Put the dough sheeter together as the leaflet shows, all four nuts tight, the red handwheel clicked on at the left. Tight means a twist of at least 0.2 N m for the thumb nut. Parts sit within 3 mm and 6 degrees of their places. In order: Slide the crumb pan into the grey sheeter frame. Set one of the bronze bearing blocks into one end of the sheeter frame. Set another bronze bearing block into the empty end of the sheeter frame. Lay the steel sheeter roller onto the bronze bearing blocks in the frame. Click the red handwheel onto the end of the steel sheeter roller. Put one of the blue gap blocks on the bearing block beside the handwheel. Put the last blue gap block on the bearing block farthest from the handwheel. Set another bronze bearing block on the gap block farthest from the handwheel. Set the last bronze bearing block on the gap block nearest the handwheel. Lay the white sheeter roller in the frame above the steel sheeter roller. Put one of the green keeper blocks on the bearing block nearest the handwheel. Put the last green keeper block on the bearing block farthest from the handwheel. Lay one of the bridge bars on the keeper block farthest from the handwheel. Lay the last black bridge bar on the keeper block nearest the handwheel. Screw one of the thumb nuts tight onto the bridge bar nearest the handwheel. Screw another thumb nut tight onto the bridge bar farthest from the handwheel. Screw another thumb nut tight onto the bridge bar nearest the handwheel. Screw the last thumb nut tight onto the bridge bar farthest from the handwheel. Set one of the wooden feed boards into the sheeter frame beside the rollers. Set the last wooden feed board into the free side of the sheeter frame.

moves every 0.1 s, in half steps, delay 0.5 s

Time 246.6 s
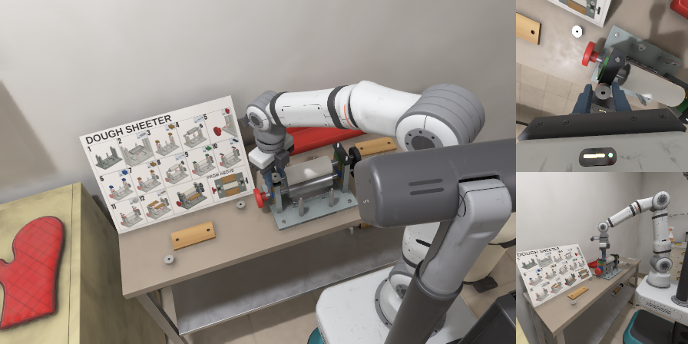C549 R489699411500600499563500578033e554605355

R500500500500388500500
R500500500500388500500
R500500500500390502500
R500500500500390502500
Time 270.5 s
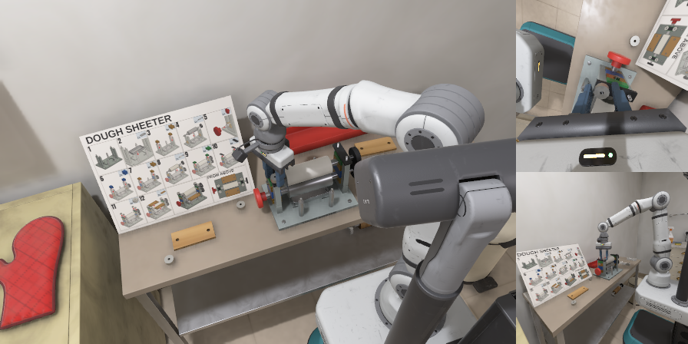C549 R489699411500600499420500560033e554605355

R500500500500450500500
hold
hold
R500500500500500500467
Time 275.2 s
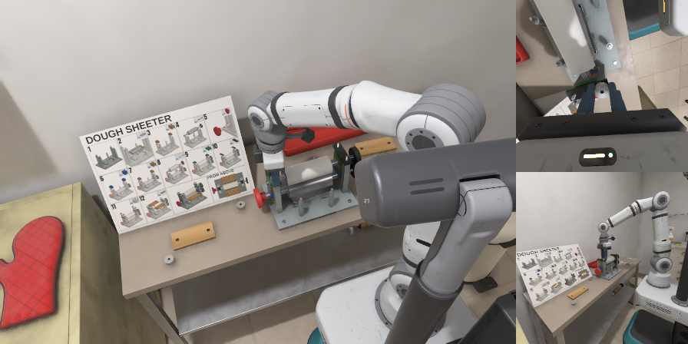C549 R490699411500600500501500400023e554605355

hold
hold
R500500500500498500513
hold
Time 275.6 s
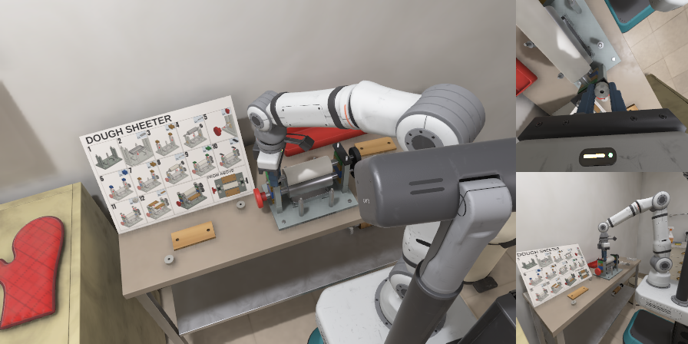C549 R490699411500600500482500402023e554605355

hold
hold
R500492500
R502468500
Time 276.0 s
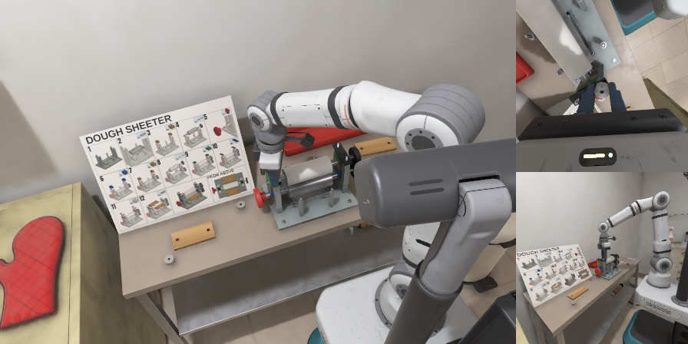C549 R490699411500600500487500401026e554605355

R506446504500496500500
R515442515500486500500
R522452524500476500500
R528468530500468500500
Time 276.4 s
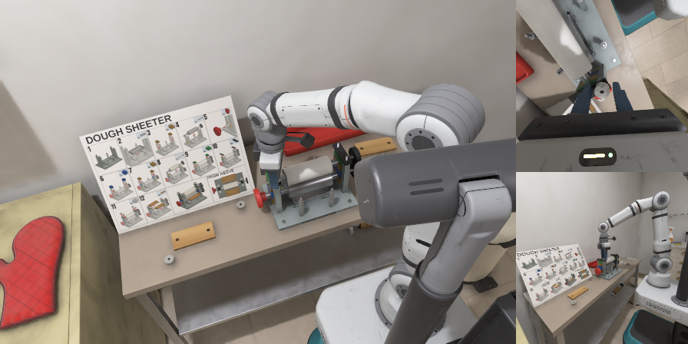C549 R490699411500600500487500401036e554605354

R531480535500464500506
R533492537500462500500
R533498537500462500500
R533502537500462498500
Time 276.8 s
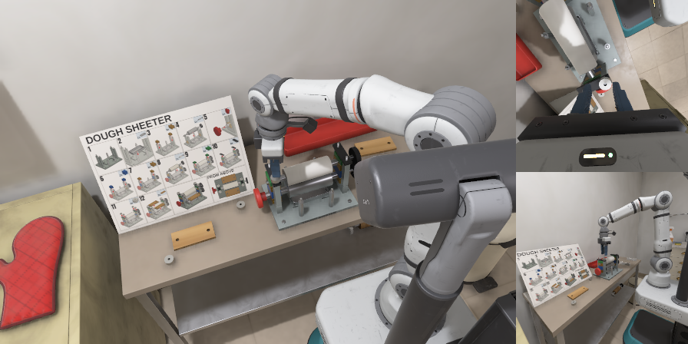C549 R493688414500600500497500400036e557605352

R533506537502462498500
R533508535502462500500
R533510535500462500500
R533512535500462500500
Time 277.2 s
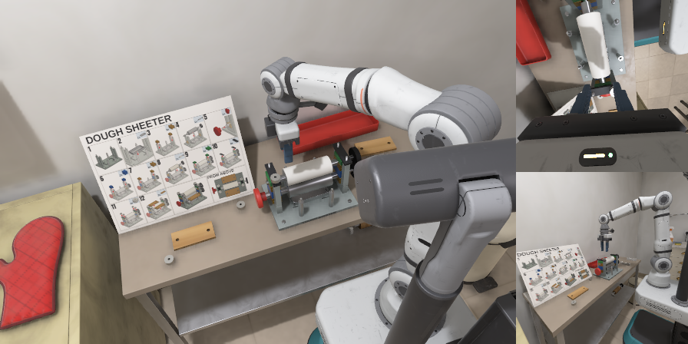C549 R500685422500600499525500403042e558605353

R531514535500462498500
R533516535500462498500
R531518535500462500500
R531518535500462500500
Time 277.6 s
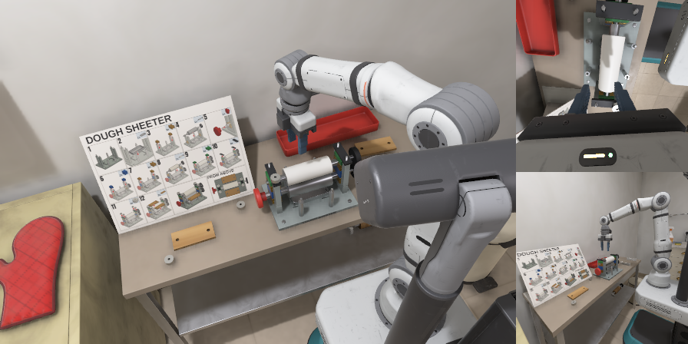C549 R506687429500600500549500413042e558605355

R531518533500462500500
R529520533502462500500
R529522533502462500500
R530524531500462498500
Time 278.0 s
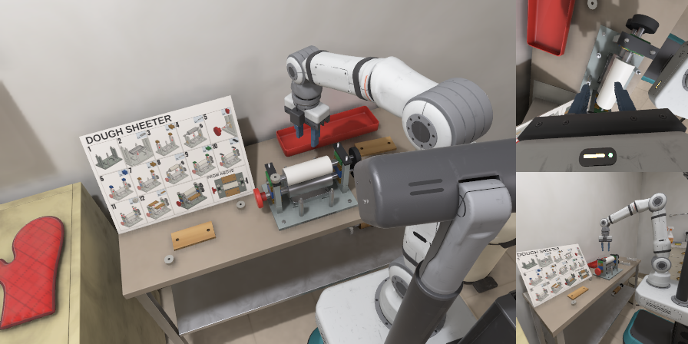C549 R513690436500600500572500430042e558605359

R529524533500464498500
R528526530500464500500
R528526530500462500500
R528528530500462500500
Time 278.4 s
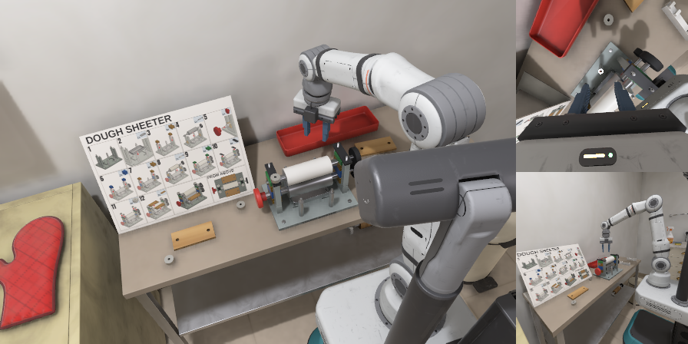C549 R520694444500600500589500454042e557606363

R528528530500462500500
R528530526500462500500
R526532526502462500500
R524534526502462500500
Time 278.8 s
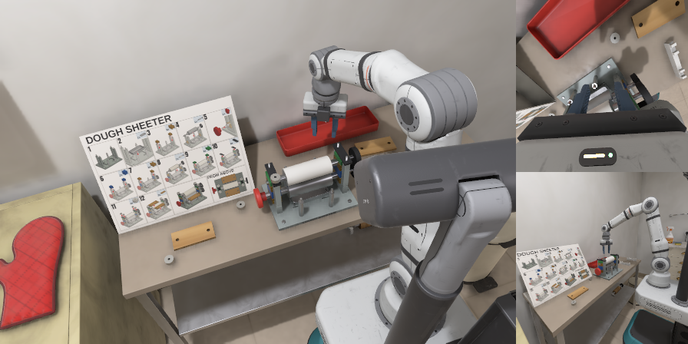C549 R527701451500600500599500485042e557608370

R522536526500462500500
R520538524500462498500
R520540522500464498500
R519544518500464500500
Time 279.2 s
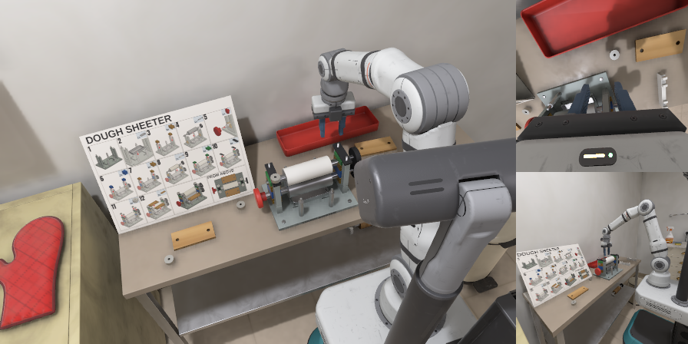C549 R532706457499600499600501510042e557609375

R515546515500470500500
R509546511500482500500
R505538506
R504520502
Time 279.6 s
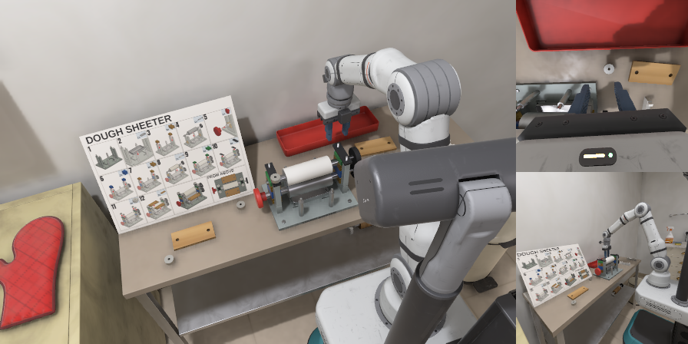C549 R537716463500600499591500541042e557613384

hold
hold
hold
R498518500
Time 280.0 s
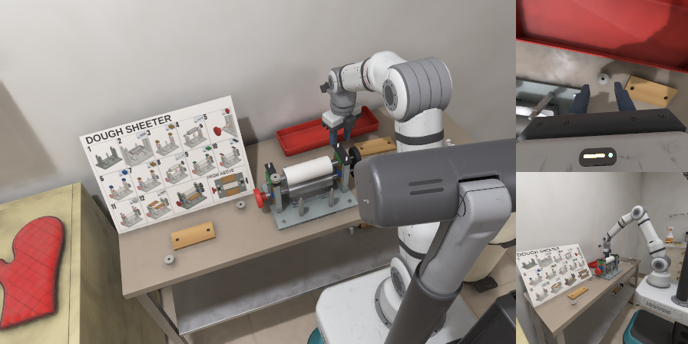C549 R539725465500600499584501554042e556615389

R498534502502502500500
R498538502
R500534502
R500530500
R500524500
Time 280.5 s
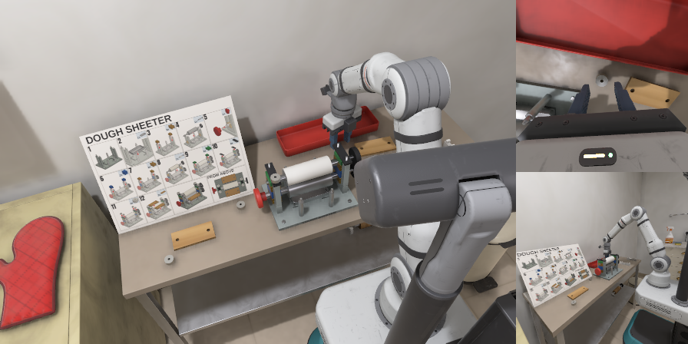C549 R540726465500600499584501554042e556616390

R500514498
hold
R500500500
R500500500500500500460
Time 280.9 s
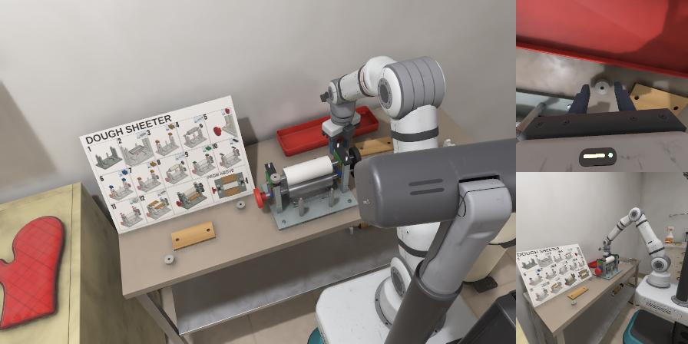C549 R539734466500600500585500553042e555618394

R500500500500500500460
R500500500500500500460
R500500500500500500462
hold
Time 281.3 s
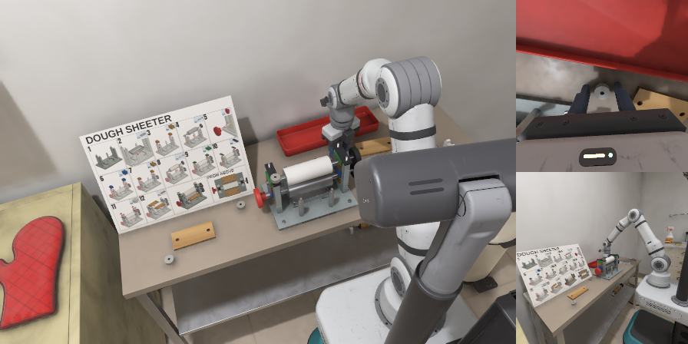C549 R539737466500600500585500553042e555619396

hold
hold
hold
hold
hold
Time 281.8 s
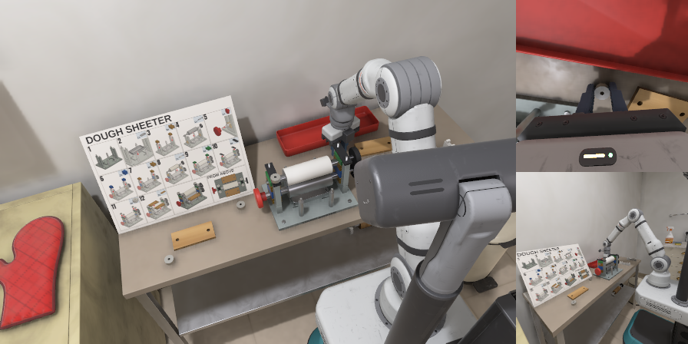C549 R539737466500600500585500553025e555619396

R500478498
R500454498500498500500
R499438494500484500500
R499436490500470500500
R497438486500466500500
R495440484500464500500
R496442480498464498500
R496442478498464498500
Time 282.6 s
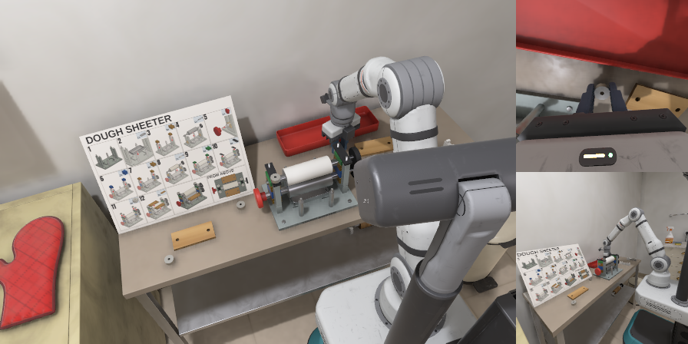C549 R539732465500600500584500554025e556617393

R494444473500464500500
R494446471500464500500
R493446469500464500500
R493448467498464500500
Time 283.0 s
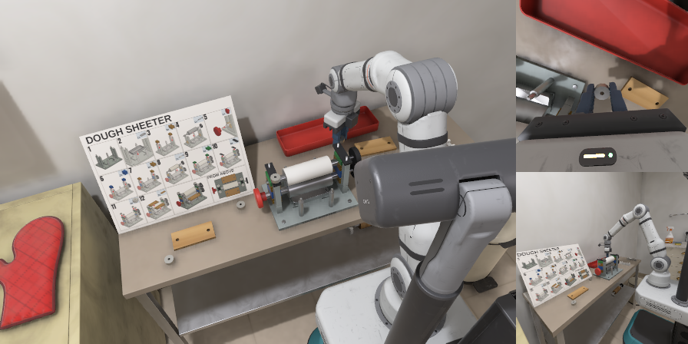C549 R539719463499600500568500573025e557613384

R491450463498464500500
R491452461500464500500
R492456457500464500500
R490462455498464500500
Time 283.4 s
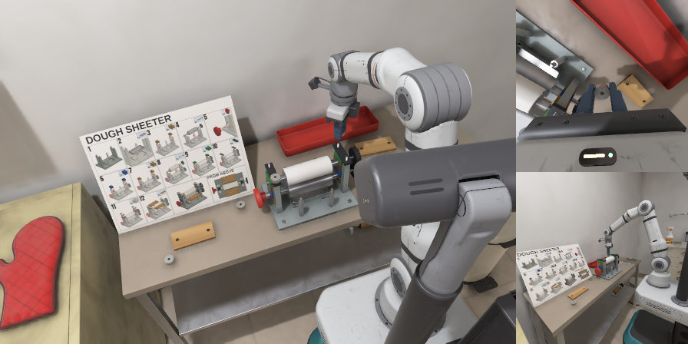C549 R538707457500600500546500589025e558609375

R490484453498468500500
R492506457500472500500
R494522473500484500500
R497530490
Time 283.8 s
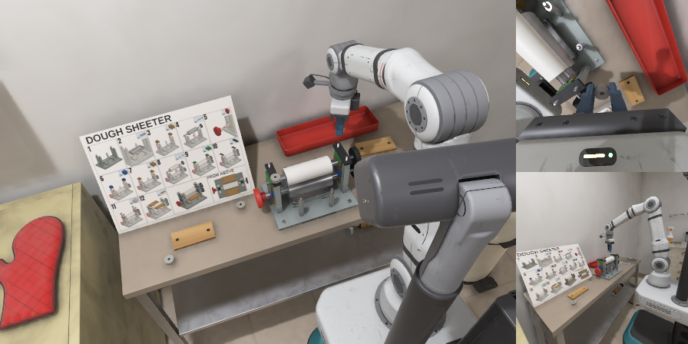C549 R536696449500600500520500598025e560606365

R500522500
R500506500
hold
hold
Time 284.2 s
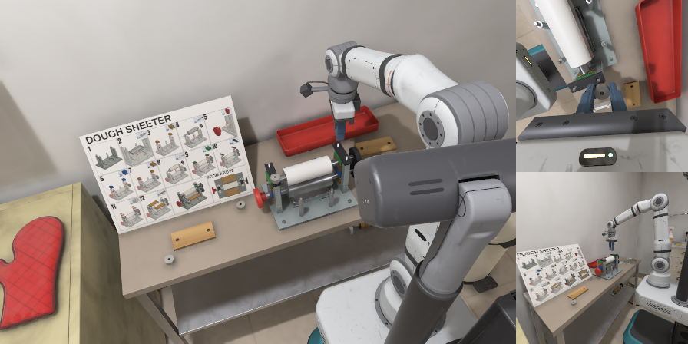C549 R534692439500600500495500600025e562605356

R500500500
R498504500
R498506502
R498508502
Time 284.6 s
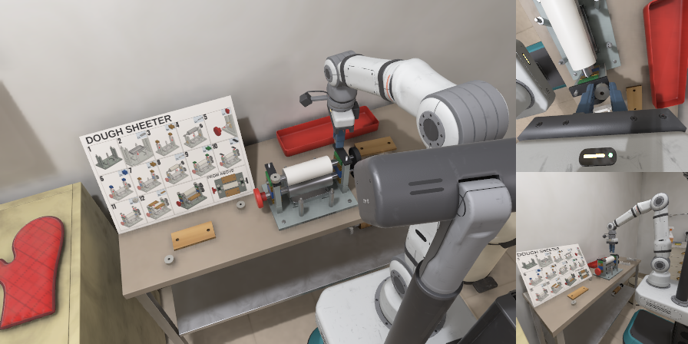C549 R533696438500600500493500600025e562605356

R498508500500498502500
R500510500
R500510500
R498510500
R498508500
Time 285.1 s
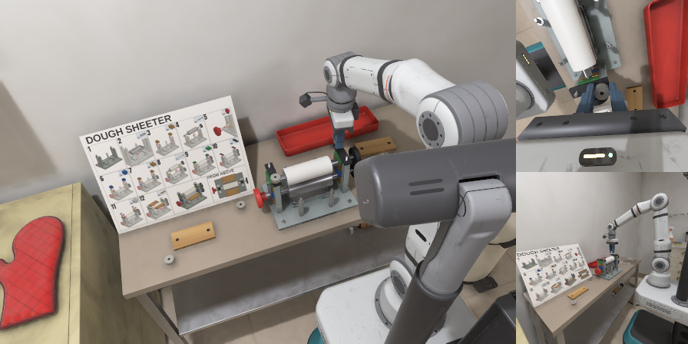C549 R533697438500600499493501600025e562605357

R498512500
R498500500
hold
hold
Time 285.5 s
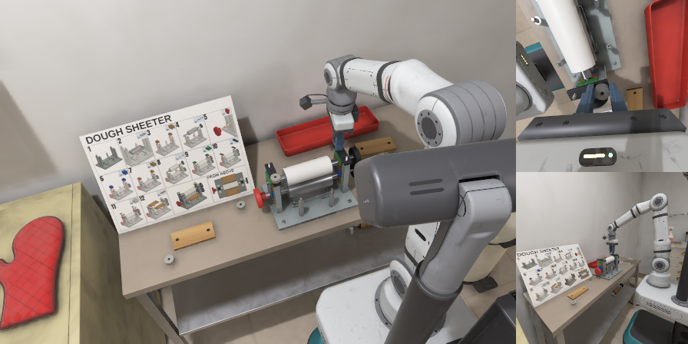C549 R533699439500600500492500600025e562605358

hold
hold
hold
R498500500500546500500
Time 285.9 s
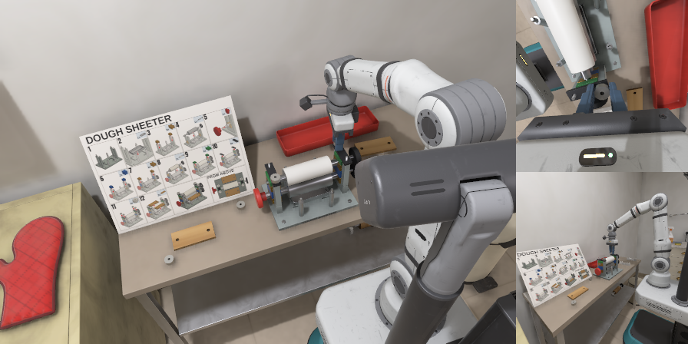C549 R533699439500600500493500600025e562605358

R498500500500590500500
R498500498500606500500
R498500498500608500500
R498500498500608500500
R498500496500608500500
R498500496500608500500
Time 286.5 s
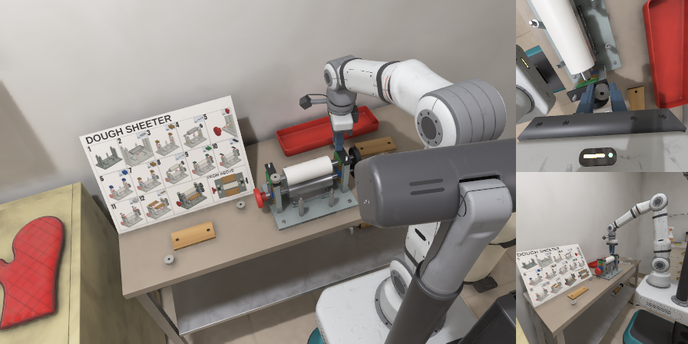C549 R533699439500600500515500599025e562605358

R496500496498608500500
R496500496498608500500
R496500496500608502500
R494500496500608502500
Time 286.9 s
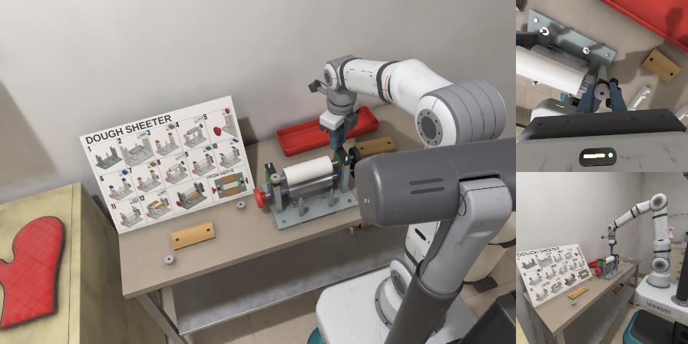C549 R533699439500600500575500566025e562605358

R494498496500608500500
R494498496500608500500
R494498498500608502500
R496498500500608502500
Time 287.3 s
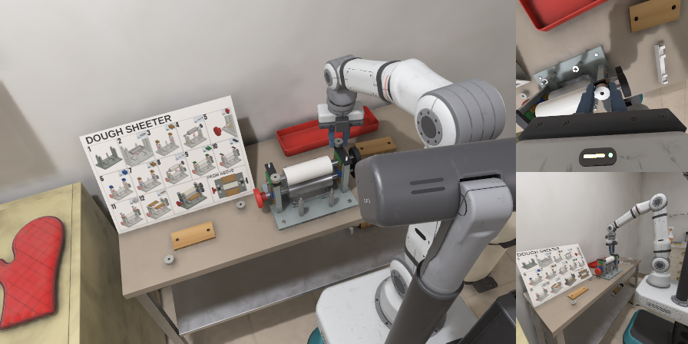C549 R533699439500600499600500491025e562605358

R496498500500608502500
R496498500500608502500
R496498500500608500500
R496498498500608500500
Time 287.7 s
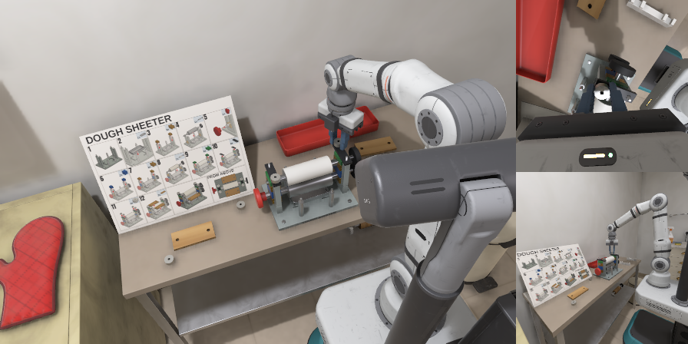C549 R533699438501600500562499422024e562605358

R496498498500600500500
R496498498500562500500
R496498498500524500500
hold
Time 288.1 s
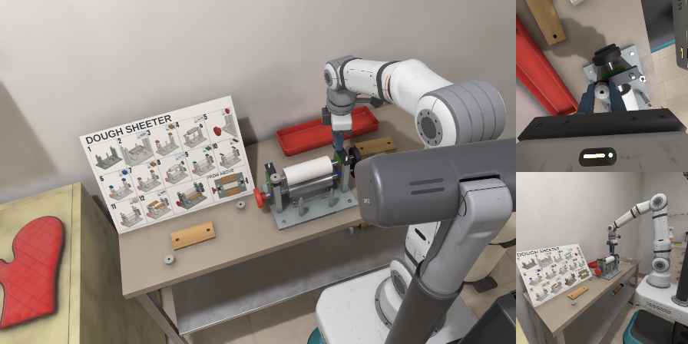C549 R533699439500600499477499403023e561605358

hold
R500500500
hold
hold
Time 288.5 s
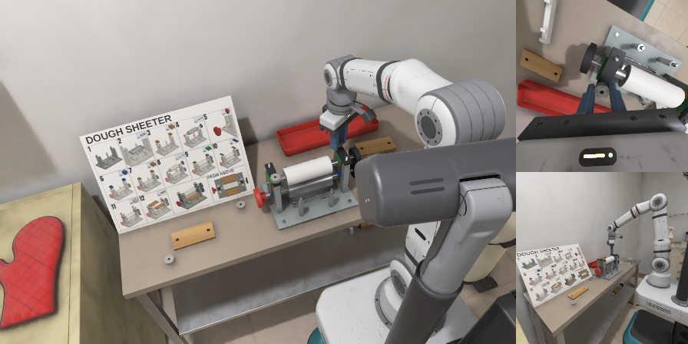C549 R533699439500600499429500430023e562605358

hold
R500500500500500500510
hold
hold
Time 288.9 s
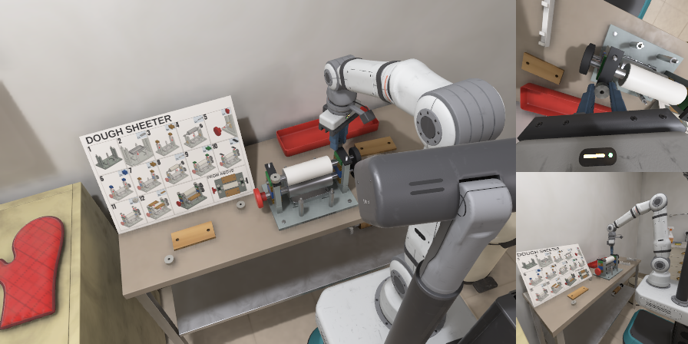C549 R533699439500600499427500432023e562605358

hold
R500498500500496500500
R498498498502462500500
R496500498502418502500
R498500498500396502500
R500500500500390500500
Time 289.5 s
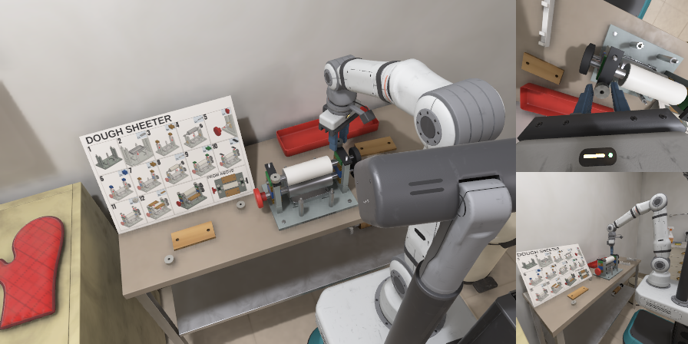C549 R533699439500600499427499432033e561605358

R500500500500390500500
R500500500500390500500
R500500502500390500500
R500498500500390500500
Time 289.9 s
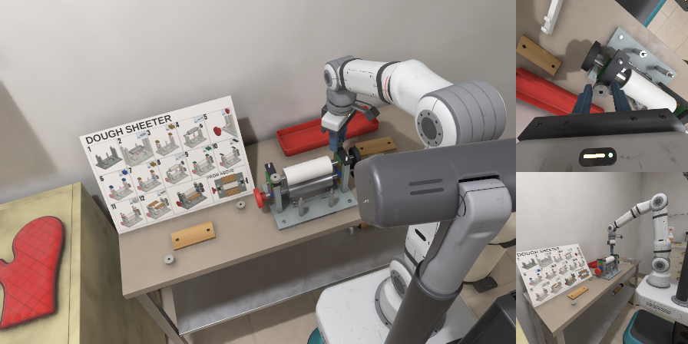C549 R533699438500600500451500413033e562605357

R500498500500390500500
R500500500500388500500
R500500500500388500500
R500500500500390500500
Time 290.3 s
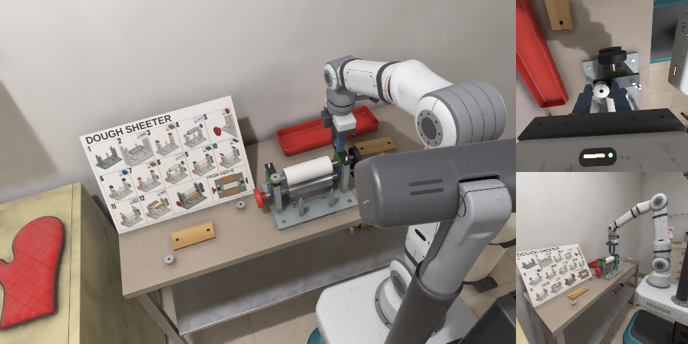C549 R533699438500600500531500405033e562605358

R500500500500390500500
R500500500500390500500
R500500500500390500500
R500500500500390500500
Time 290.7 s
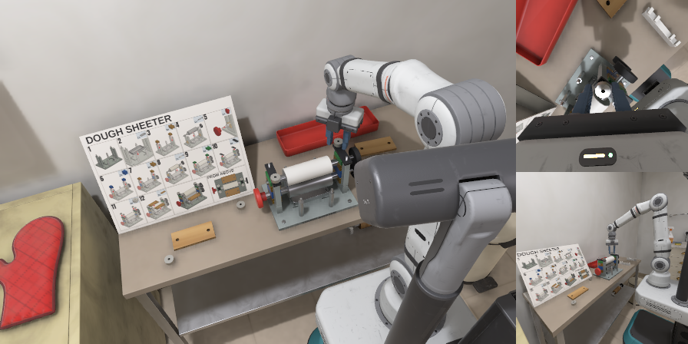C549 R533699438500600499591500460033e562605358

R500500500500390500500
R500498500500390500500
R500498500500388500500
R500500500500388500500
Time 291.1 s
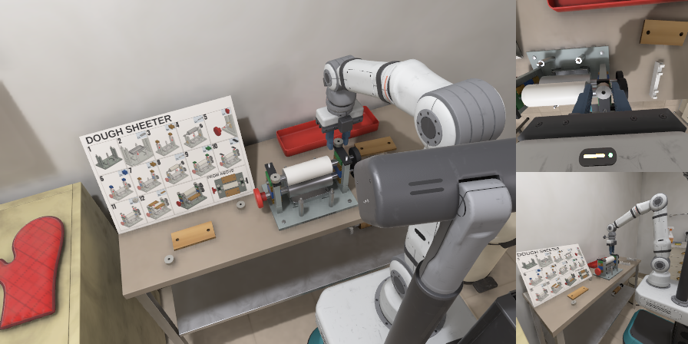C549 R533699438500600499591501541033e562605358

R500500500500390500500
R500500498500390500500
R500500498500390502500
R500500500500390502500
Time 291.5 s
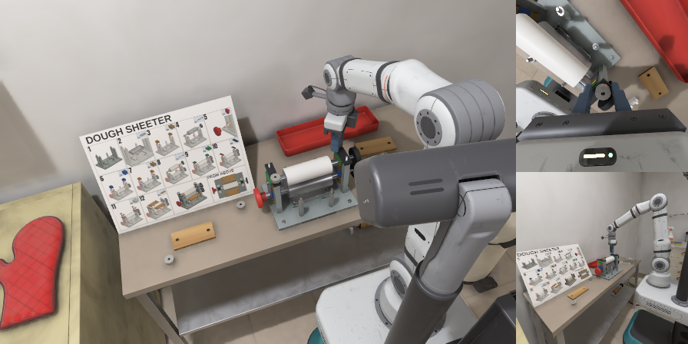C549 R533699438500600499521501598033e562605358

R500500502502390500500
R500500500502392500500
R500498498500426500500
hold
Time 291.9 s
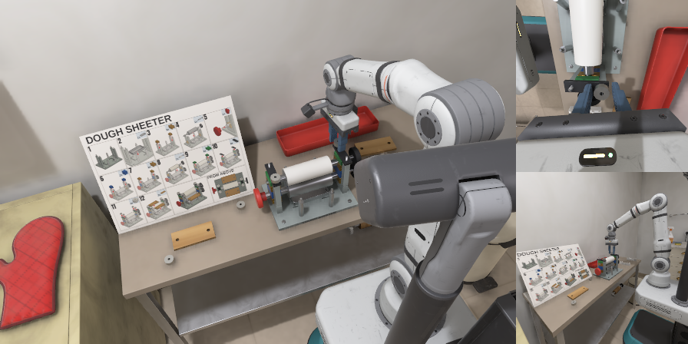C549 R533699438500600499450501587033e561605358

R500500500500496500500
R500500500500500500467
hold
hold
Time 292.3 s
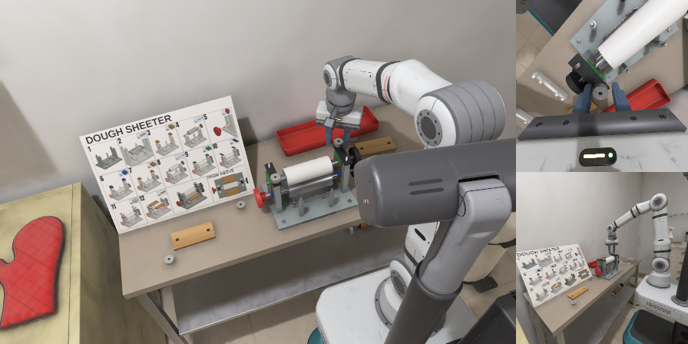C549 R533699438500600500402500522033e562605358

hold
R496500502
hold
hold
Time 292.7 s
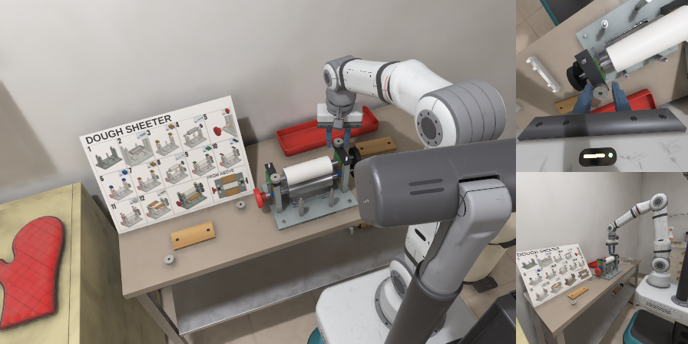C549 R533699438500600499400500509033e562605358

hold
R496500502500546500500
R496500502500594500500
R496500502500610500500
R496500502500612500500
R498500502500612500500
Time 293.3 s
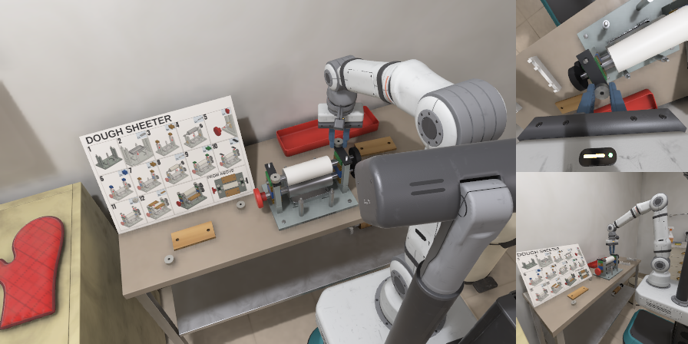C549 R533699438500600499400500509023e562605358

R498500500500612500500
R498500500500612500500
R498500500500612500500
R498500500500612500500
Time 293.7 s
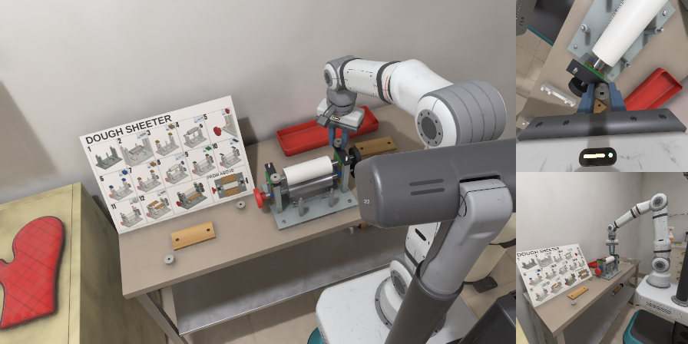C549 R533699438500600499420501559023e562605358

R498500498500612500500
R498500498500612500500
R498500498500612500500
R498500496500610500500
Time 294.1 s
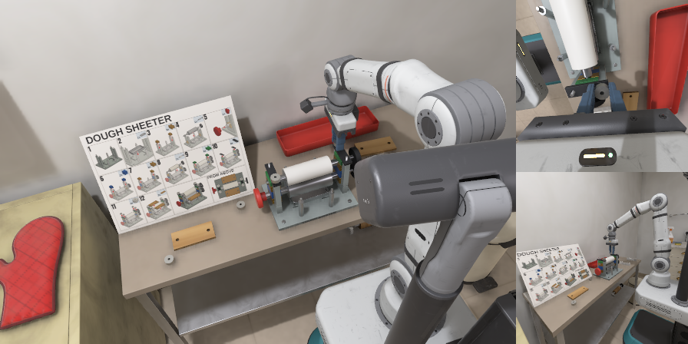C549 R533699439500600499490501600023e562605358

R496500496500610500500
R496500496498612500500
R496500496498612500500
R494500496500612500500
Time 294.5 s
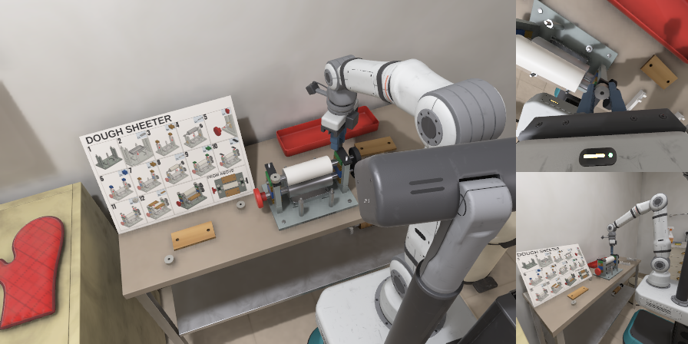C549 R533699439500600500568501574023e562605358

R494498496498612500500
R494498496498612500500
R494498496500612502500
R492498497500612502500
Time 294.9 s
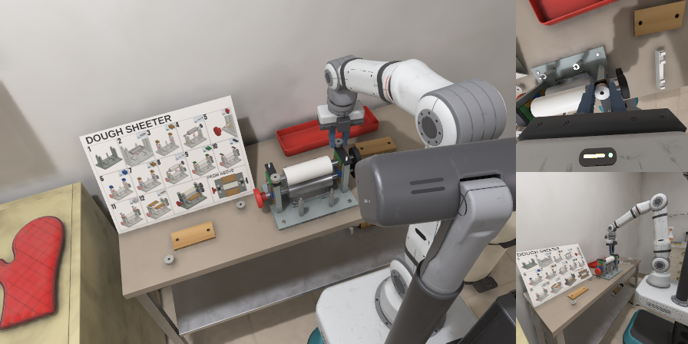C549 R533699439500600500600500500023e562605358

R492498497500612502500
R492498497500610502500
R492498497500610502500
R492498499500612502500
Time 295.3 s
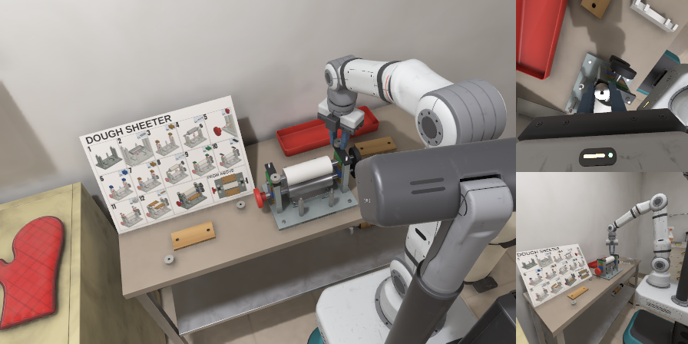C549 R534699439500600500567500426023e562605358

R492498499500604502500
R492498499500566500500
hold
hold
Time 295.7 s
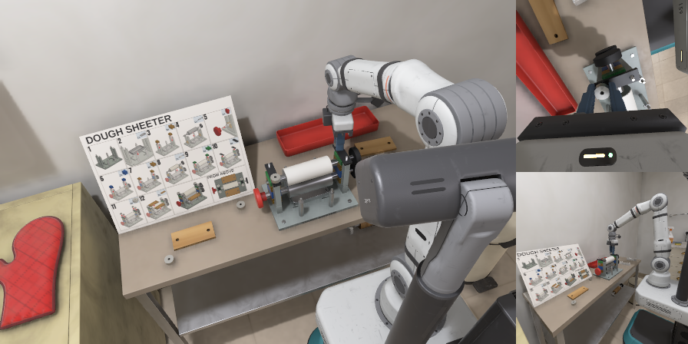C549 R534699438500600500480500402023e562605358

hold
R498500500500500500500
hold
hold
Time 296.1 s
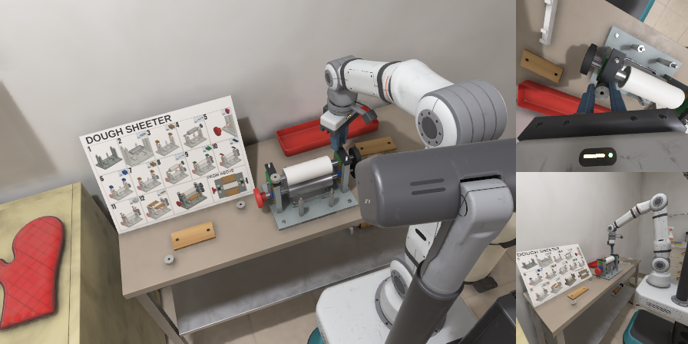C549 R534699438500600499429500430023e562605358

hold
R500500500
hold
hold
hold
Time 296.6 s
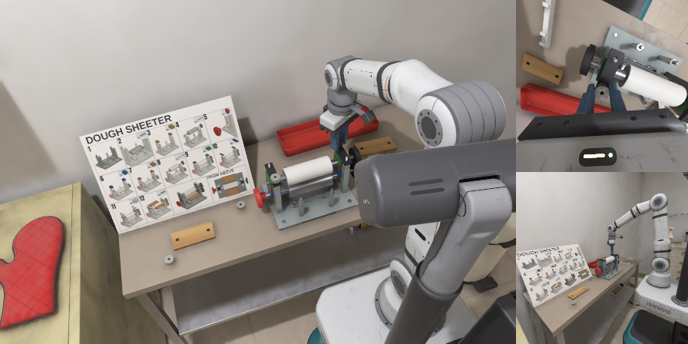C549 R534699438500600499428500431023e562605358

R500500500500500500510
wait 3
R498500500500490500500
R496498500500450502500
R494498501500410502500
R498498502500392500500
